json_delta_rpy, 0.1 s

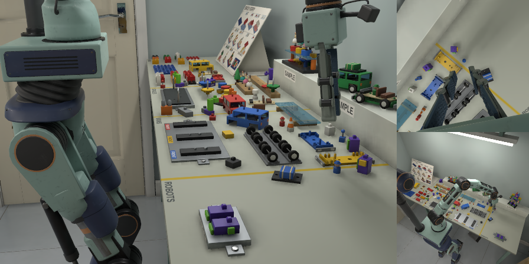R 541 -357 128, 11 -9 -99, -57 -82 1, 33. Base. Camera 183 -1118 349, 13 94 -32, 99 -14 -1

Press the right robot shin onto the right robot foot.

{"arm": {"position": {"x": 21.8, "y": 18.6, "z": 0.4}, "rotation": {"roll": 0.2, "pitch": 0.1, "yaw": 5.2}}}
